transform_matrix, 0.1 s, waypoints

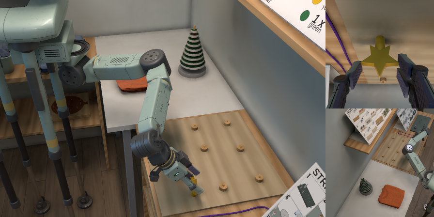R 628 -502 876, 61 7 -79, -11 99 0, 59. Base. Camera 450 -1233 1728, 8 80 -60, 99 -10 0
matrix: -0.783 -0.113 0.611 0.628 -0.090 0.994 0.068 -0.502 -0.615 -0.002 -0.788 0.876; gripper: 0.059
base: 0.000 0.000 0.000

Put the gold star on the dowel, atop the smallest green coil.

matrix: -0.784 -0.113 0.611 0.629 -0.092 0.994 0.067 -0.497 -0.614 -0.004 -0.789 0.905; gripper: 0.048
